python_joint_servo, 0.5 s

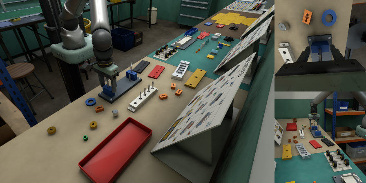R joints -4 44 -34 93 29 53 48, 566 -193 60, 0 0 -100, -100 0 0, 66. Torso joints 474. Camera 1042 -588 516, -48 62 -63, 79 61 0
arm.servo_j([-0.062, 0.766, -0.601, 1.625, 0.514, 0.920, 0.844])
arm.gripper.move(0.066)
torso.move(0.474)

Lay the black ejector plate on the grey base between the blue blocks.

arm.servo_j([-0.209, 0.612, -0.643, 1.679, 0.424, 0.996, 0.937])
